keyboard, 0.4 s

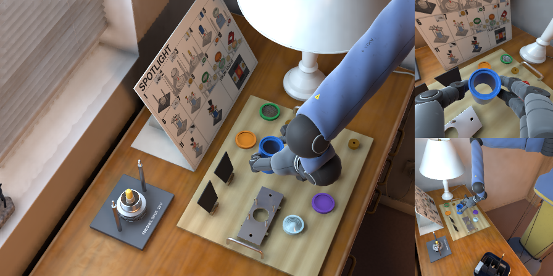R 139 1339 920, -32 70 64, 90 1 44, 53, tips 0 -38 176, 15 37 178, -15 38 178. Base. Camera 2222, -1 81 58, 100 1 0

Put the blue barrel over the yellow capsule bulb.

> a57 r26 s18 k1 e3 x14
